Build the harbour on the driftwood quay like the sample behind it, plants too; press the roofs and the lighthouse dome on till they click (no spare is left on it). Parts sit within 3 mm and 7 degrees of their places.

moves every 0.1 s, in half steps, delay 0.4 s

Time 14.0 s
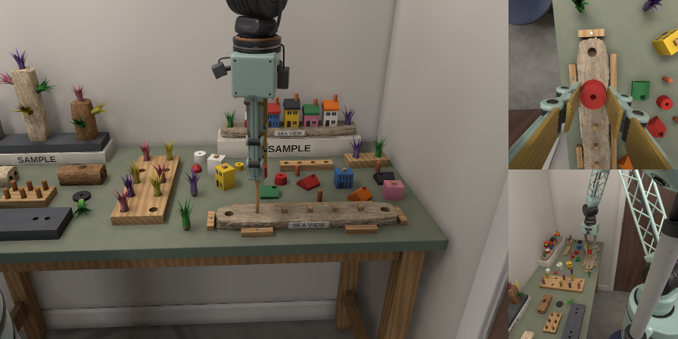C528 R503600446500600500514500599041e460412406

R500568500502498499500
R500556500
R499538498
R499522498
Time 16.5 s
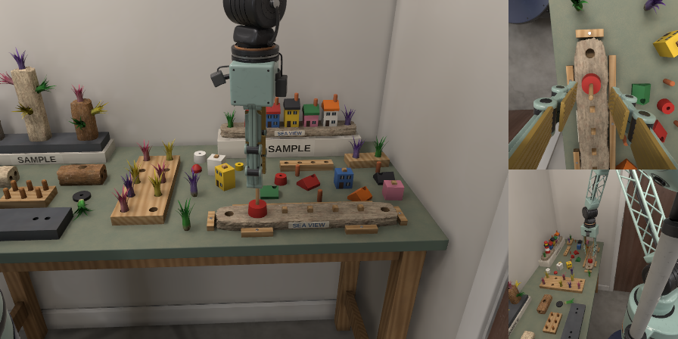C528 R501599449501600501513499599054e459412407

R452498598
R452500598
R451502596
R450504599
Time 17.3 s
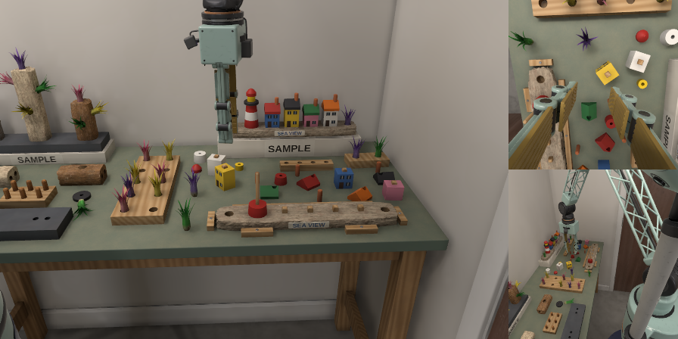C528 R484592483501600499514501599054e445414421

R453562597
R453574593
R458580581
R467578564
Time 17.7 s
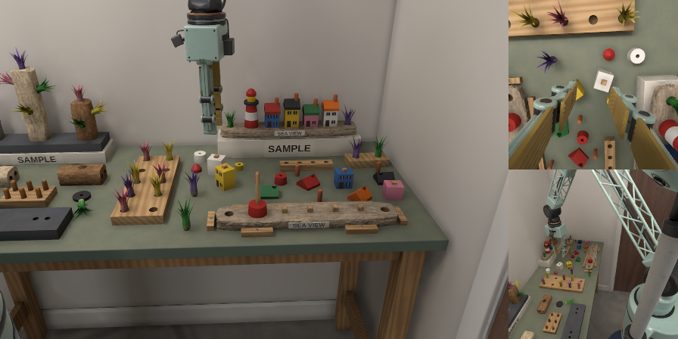C528 R473597504501600498515501599054e439421434

R479568544
R488556527
R495540512
R498524501
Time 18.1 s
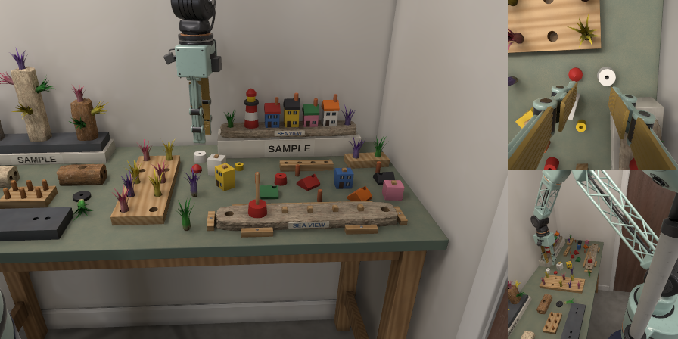C528 R463612522500600498515502599054e436435452

R500512500
hold
hold
hold
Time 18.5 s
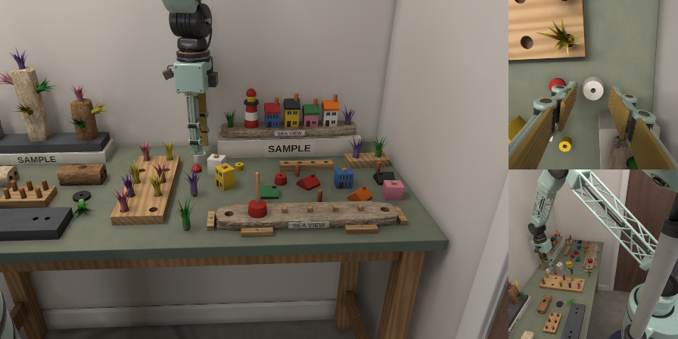C528 R461623527500600499515501599054e435445460

R502502499
R502506499
R501514502
R501520502
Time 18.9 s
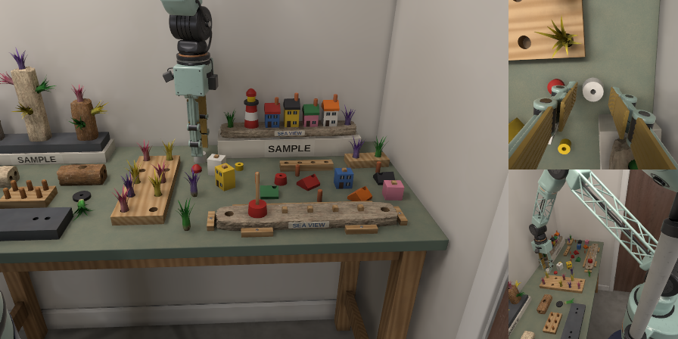C528 R461623527500600500515500599054e436445460

R500522500
R499520498
R500516500
R500510500
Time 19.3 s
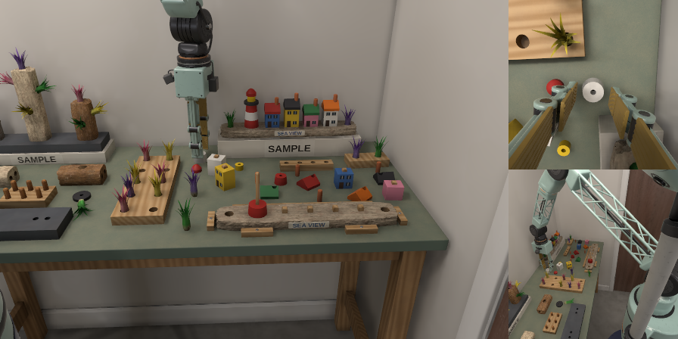C528 R461626527500600500515500599054e436446461

R500504500
hold
hold
R500500500500500500460
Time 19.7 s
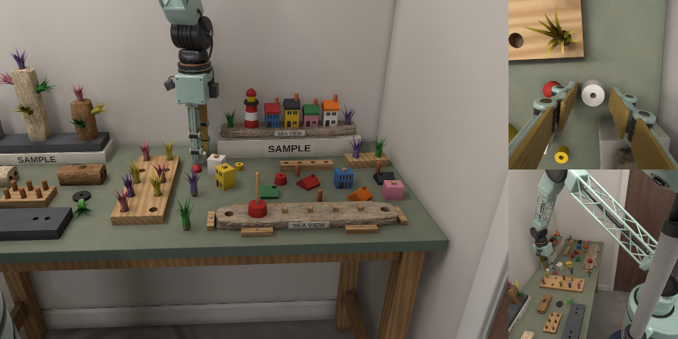C528 R461629527500600500515500599054e437448463

R500500500500500500460
R500500500500500500460
R500498500500500500460
R500498500500500500490
R500500500500500500490
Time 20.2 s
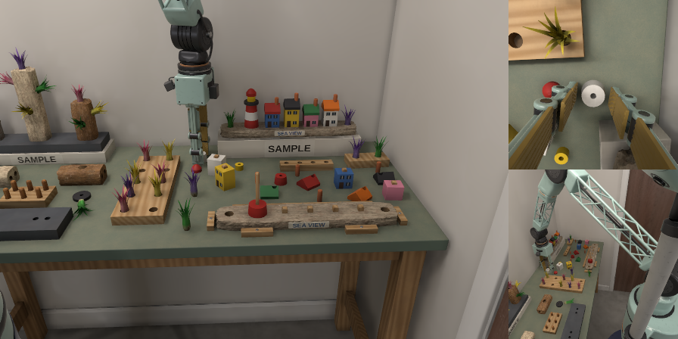C528 R461630527500600500515500599049e437449463

R500500500500500500490
hold
R500500500
hold
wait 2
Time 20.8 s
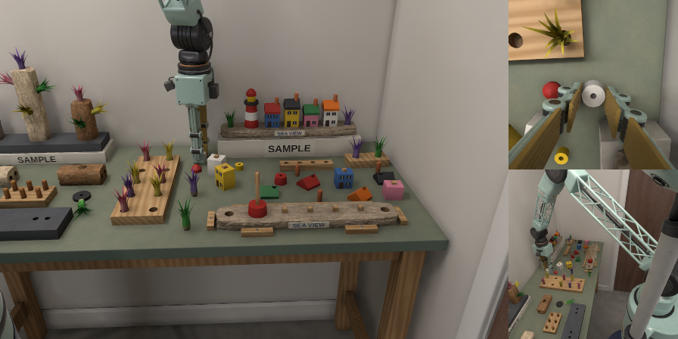C528 R461630527500600500515500599037e437449463

hold
R500490500
R502478499
R506460490
R511444478
R521424456
R531412437
R543410417
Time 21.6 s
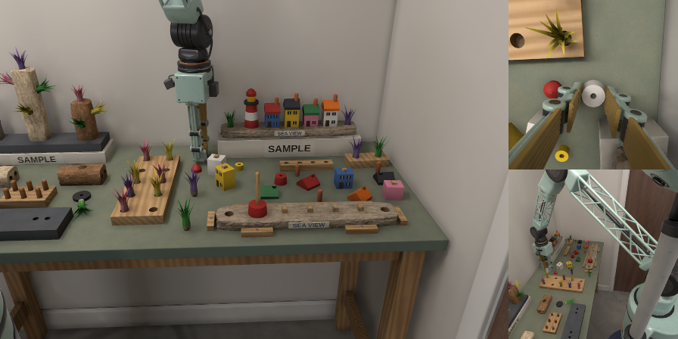C528 R461627527500600500515500599037e437447462

R549412404
R553426397
R553442397
R553466397
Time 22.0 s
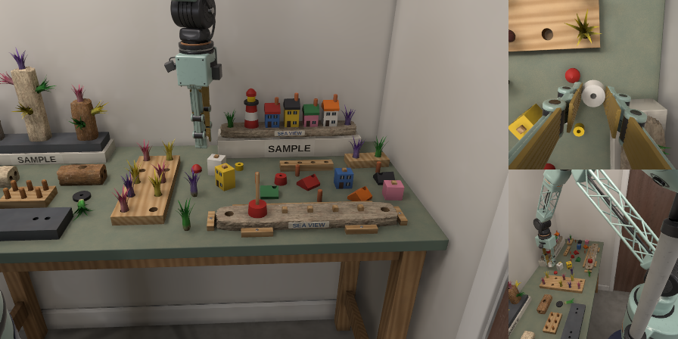C528 R466612518500600502514498599037e437434450

R553482397
R554494396
R554498396
R553502397
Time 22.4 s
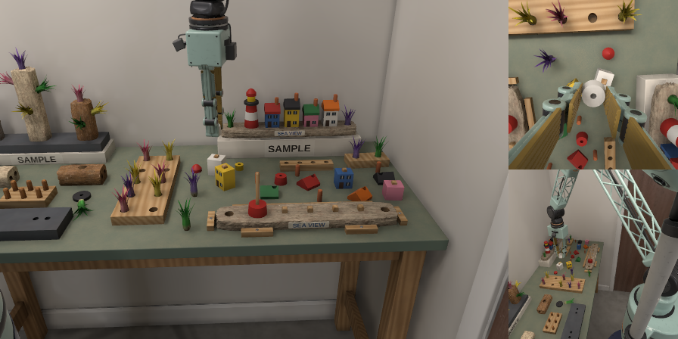C528 R477596497500600503514497599037e441419431

R553502397
R550500401
R547502407
R537506427
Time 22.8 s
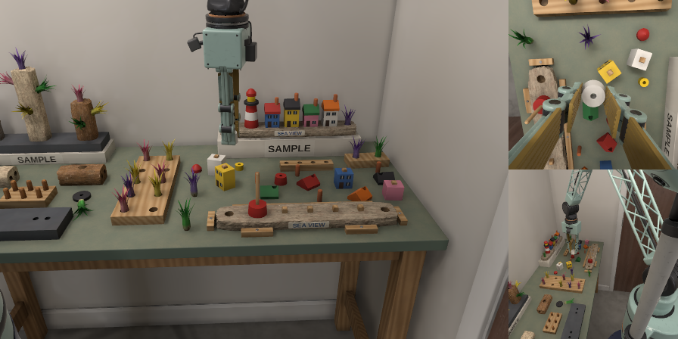C528 R488593475499600502514498599037e448413418

R528508448
R516512471
R508516486
R503514496
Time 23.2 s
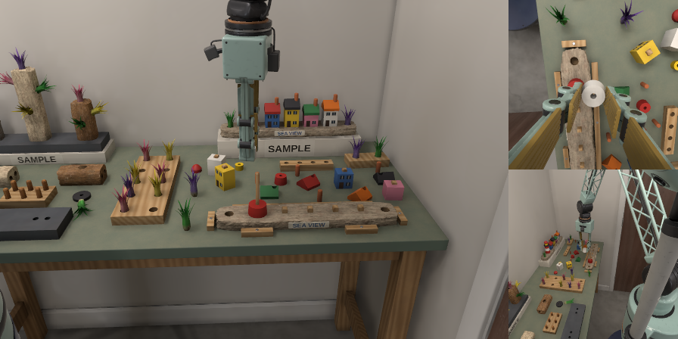C528 R499593454499600502515498599037e455410406

hold
hold
hold
R499502498
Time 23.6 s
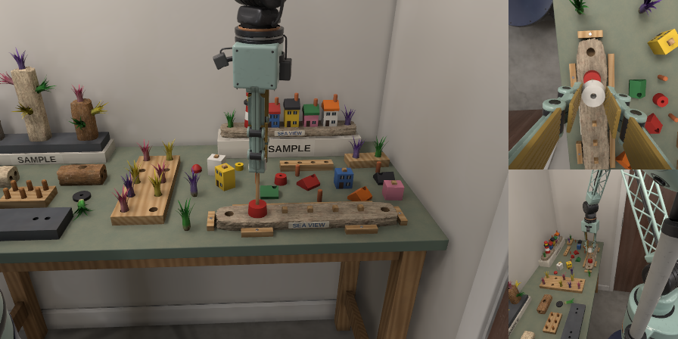C528 R503596446499600501515499599037e458411403

R497504499503500501500
R498510501
R500512500
R502510499
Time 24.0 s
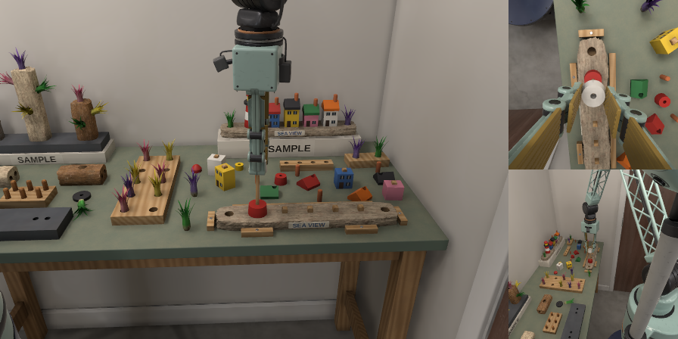C528 R503596446500600500514500599037e459411404

R500506500
hold
hold
hold
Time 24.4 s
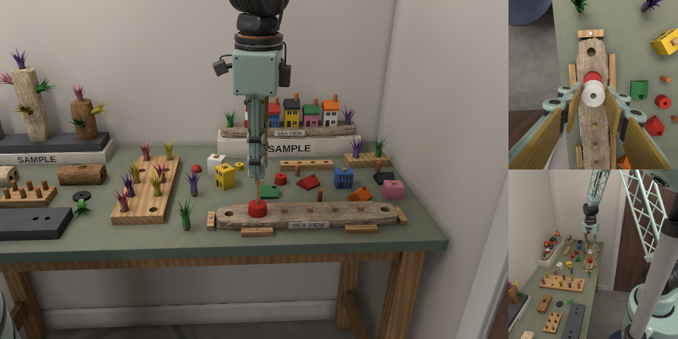C528 R503598446499600501514499599037e460412404

R500506500
R500514500
R500526500
R500536500
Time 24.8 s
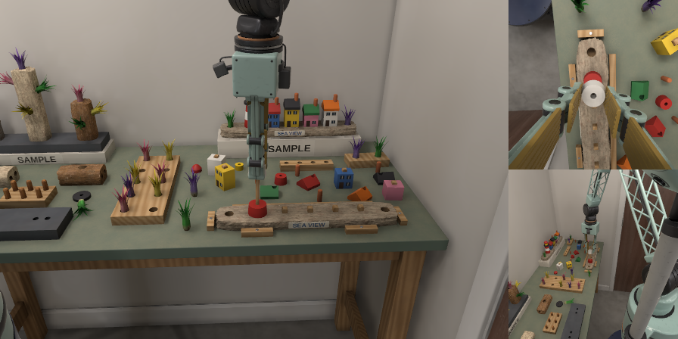C528 R503599446500600501514499599037e460412405

R500548500
R500554500
R500550500
R500542500
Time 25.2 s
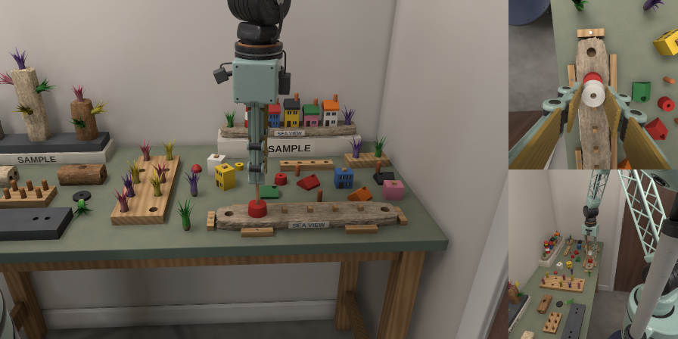C528 R503603446499600501514499599037e462414406

R499530498
R500518500
R500506500
hold
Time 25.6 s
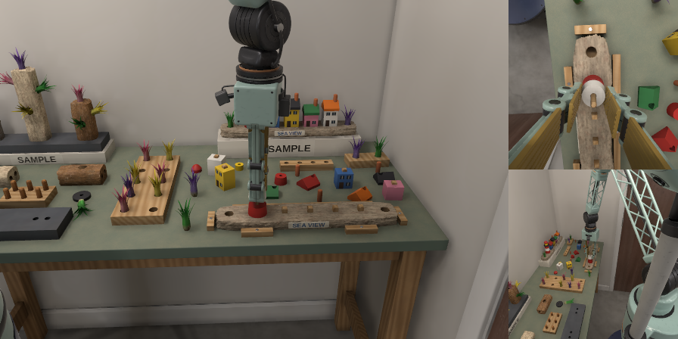C528 R503614446499600501515499599037e468421412

hold
R500500500500498500512
hold
hold
hold
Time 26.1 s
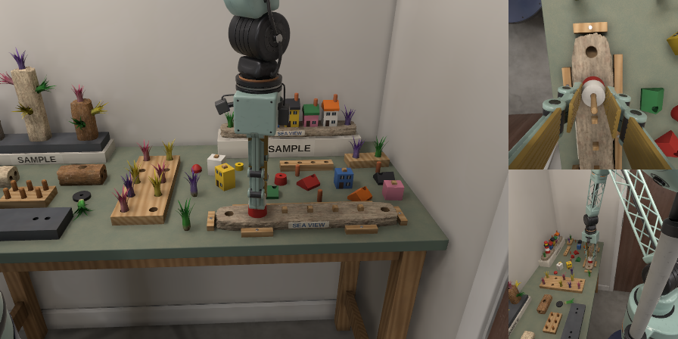C528 R503617446500600501514499599037e470424414

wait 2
R500494500
R500484500
R500466500
R500452500
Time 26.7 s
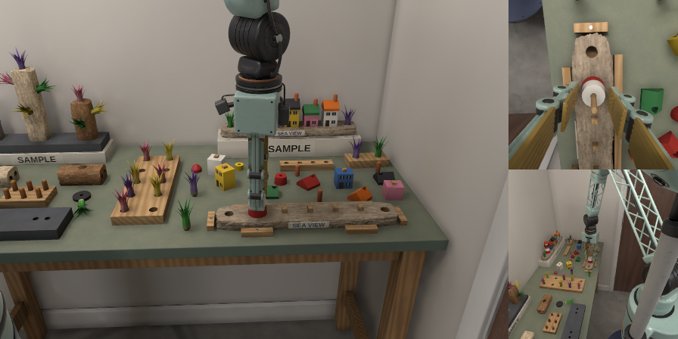C528 R503617446500600501514499599049e470424414

R498436501500502500500
R497428506500506500500
R488430520498512501500
R482444538498520501500
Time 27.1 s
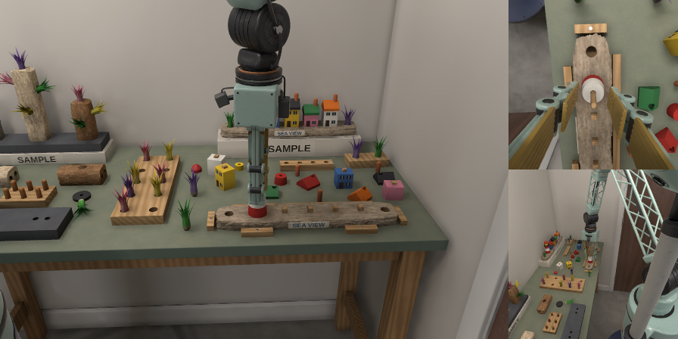C528 R503610446500600501514499599049e467419411

R473466559498530501500
R463488573498540501500
R458518588498546501500
R456540593501548502500
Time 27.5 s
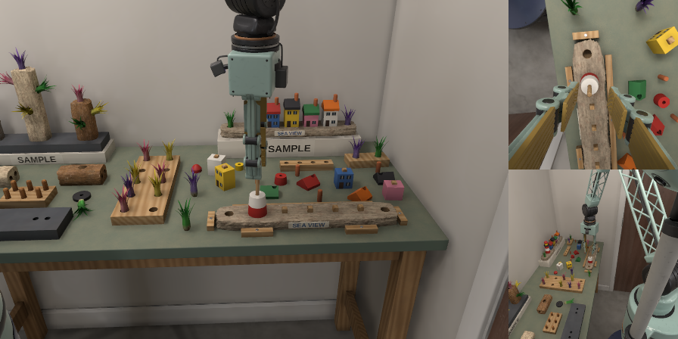C528 R501597449500600502520498598049e459412406

R456558593503548501500
R456566589503548501500
R462562579503542501500
R471552562503534501500
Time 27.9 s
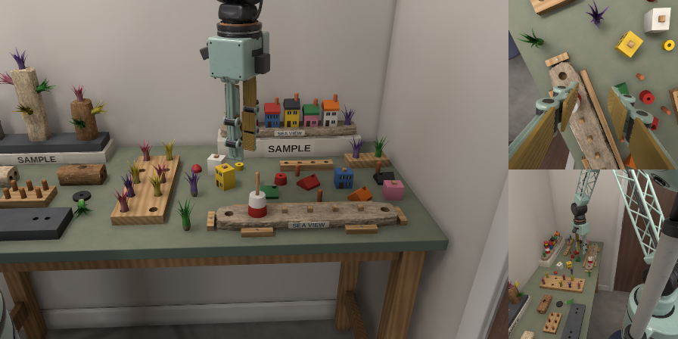C528 R493597465501600499549500587049e452413413

R480534541505522502500
R487522526505514502500
R494510510
hold
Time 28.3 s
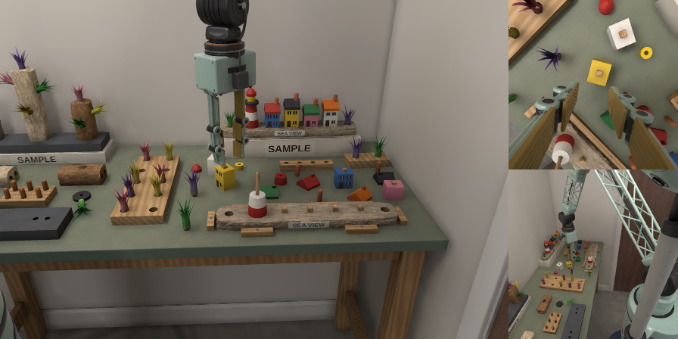C528 R484611484501600498577501564049e450426434

hold
hold
R500504500
R500512500
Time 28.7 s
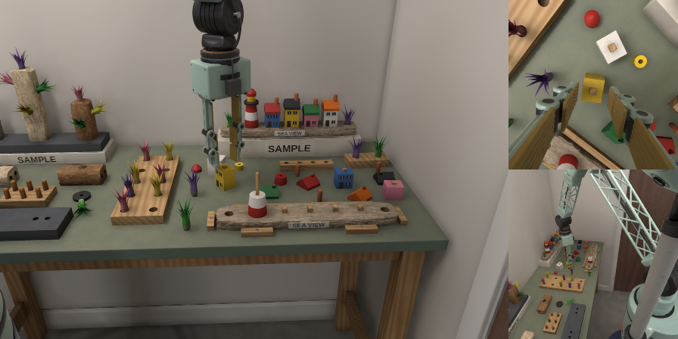C528 R482614488500600499581500559049e450428437

R500524500500502500500
R500532500
R500536500
R500534500
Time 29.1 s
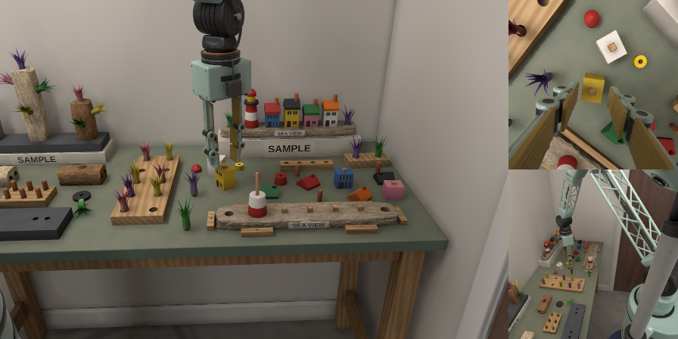C528 R482614488500600500581500559049e450428437

R500526500
R500514500
R500506500
hold
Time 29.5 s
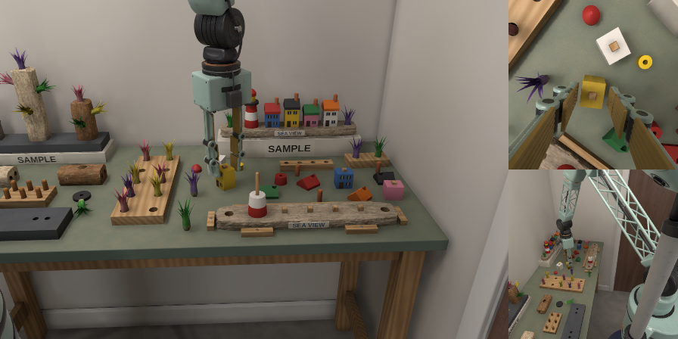C528 R482621488500600500581500558049e452432440

hold
hold
R500500500500500500460
R500500500500500500460
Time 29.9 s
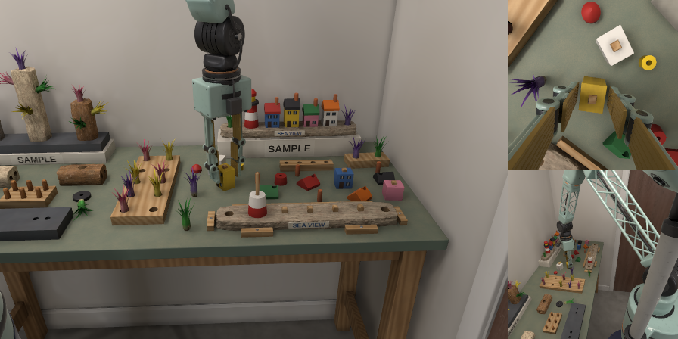C528 R482624488500600500581500558049e454435442

R500500500500500500460
R500500500500500500460
R500500500500500500490
R500500500500500500490
R500500500500500500490
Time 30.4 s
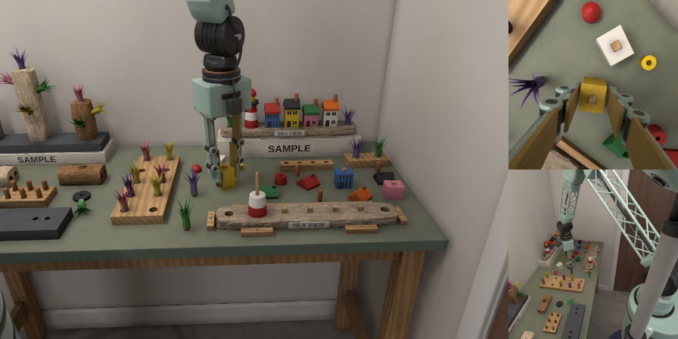C528 R482624488500600500581500558037e454435442

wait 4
R500492500
R502480499500498500500
R513462490500492500500
R525450479500486500500
R542450465500476500500
R559458453500468500500
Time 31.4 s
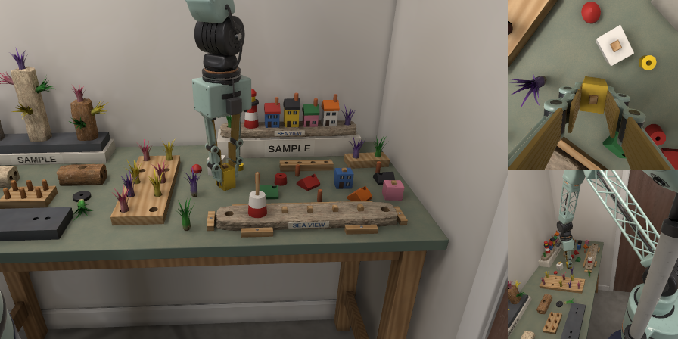C528 R482623488500600500581500558034e453433441

R574474440498460501500
R584488433497456499500
R587498431499454498500
R586498429498454497500
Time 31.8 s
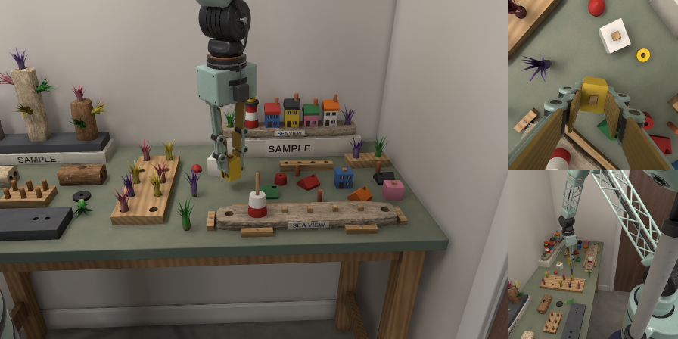C528 R489613482500600501572499570034e456426431

R586500429498452497500
R585500432498452497500
R581500436498456497500
R572500441498460497500
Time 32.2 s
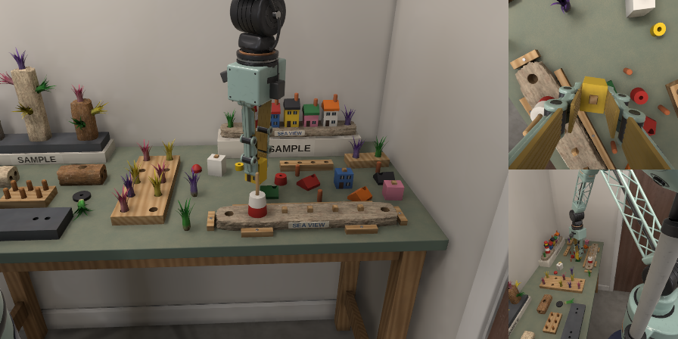C528 R504611470499600501549500587034e465425423

R558504452498468497500
R542508465498476497500
R524512482498486497500
R509516492498494497500
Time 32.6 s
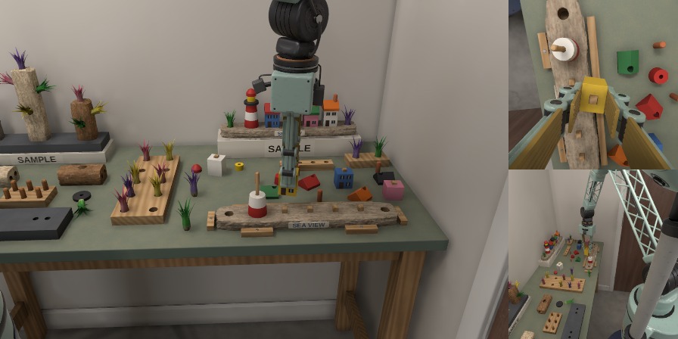C528 R523610455499600501516499599034e476426413

hold
hold
R500498500
hold
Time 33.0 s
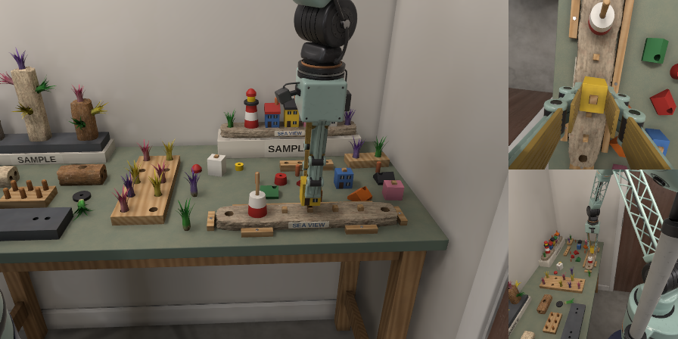C528 R533612447499600501497499600034e482428408

hold
hold
R498502501498500501500
R498506501
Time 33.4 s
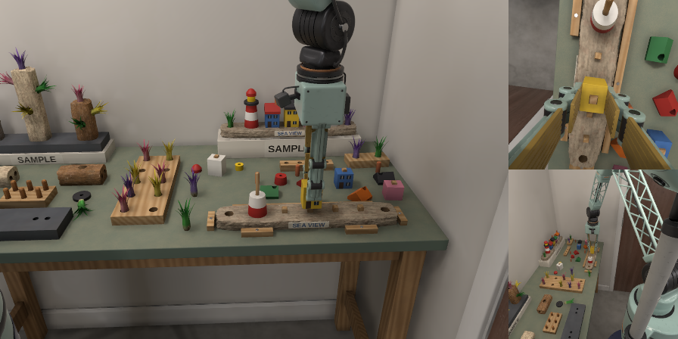C528 R533613447500600501496499600034e482429409

R498510501
R500514500
R500516500
R500516500
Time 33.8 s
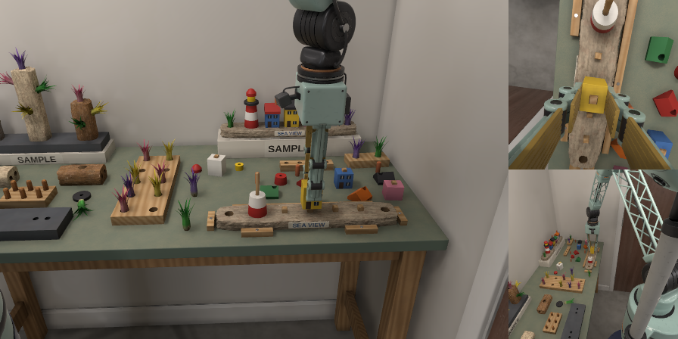C528 R533613447500600500496500600034e482429409

R500512500
R500506500
R500502500
hold
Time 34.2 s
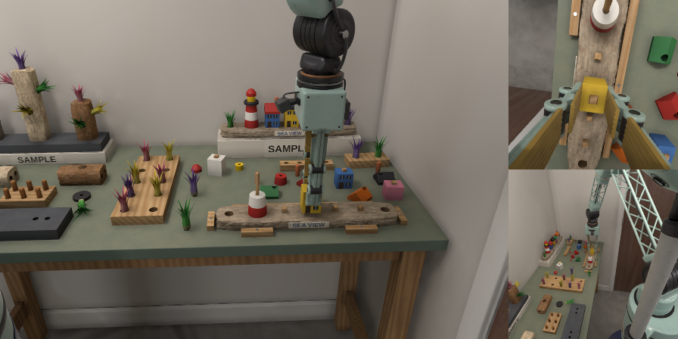C528 R533617447500600500496500600034e484431410

hold
R500502500500500500511
hold
hold
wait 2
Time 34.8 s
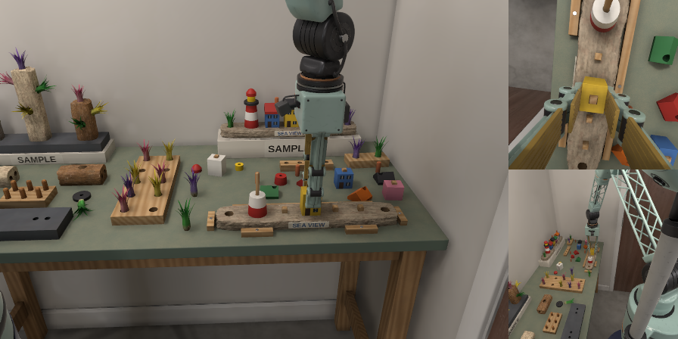C528 R533618447500600500496500600034e484432411

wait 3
R500490500
R500478500
R500458500
R501444502
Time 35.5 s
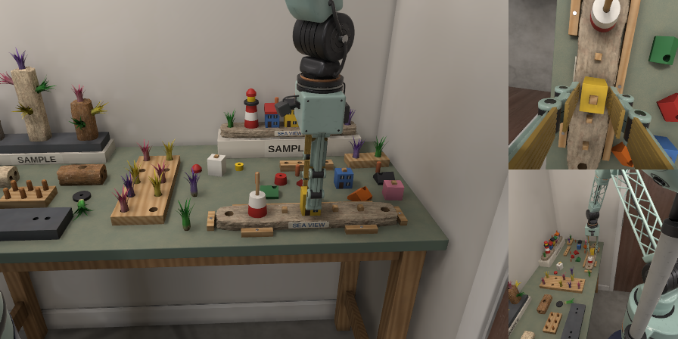C528 R533618447500600500496500600046e485432411

R506436510
R515438523
R532454544
R541474562
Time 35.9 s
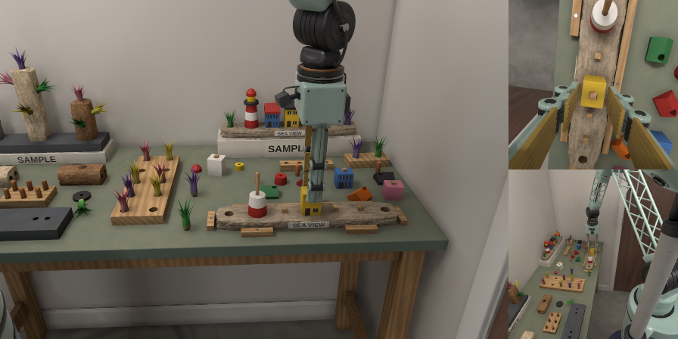C528 R533612447500600500496500600046e482429409

R554502580
R562520591500502500500
R567542595
R567558595
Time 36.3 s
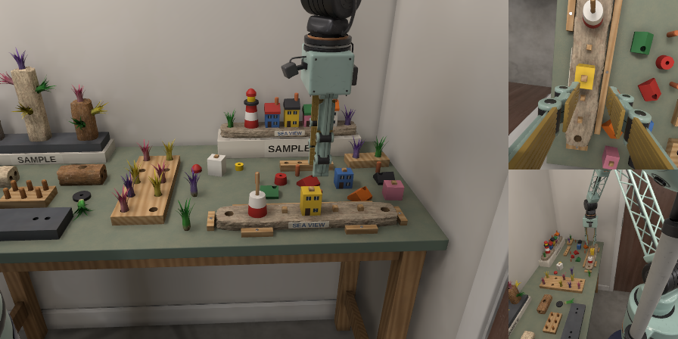C528 R539599456500600500496500600046e478426409

R558564587
R546560570
R534544548
R522530531506500494500
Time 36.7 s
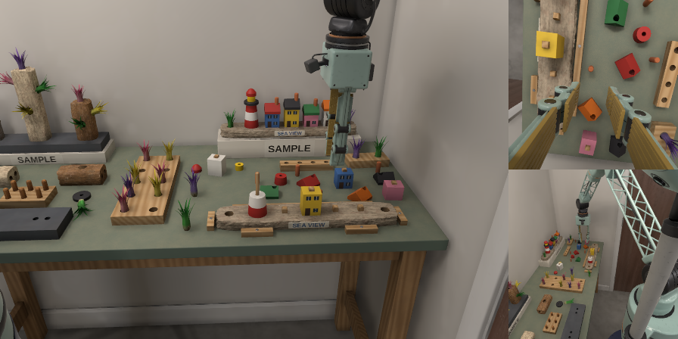C528 R550605473498600498497502600046e484437418

R511514515
hold
hold
hold
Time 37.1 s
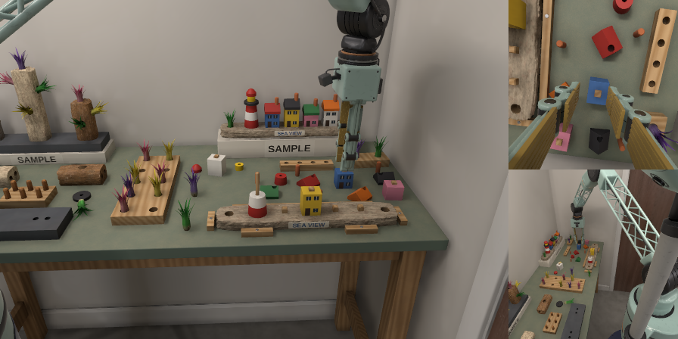C528 R560616487498600498497502600046e493455429

R498506501
R498512501502502499500
R498522501
R500532500
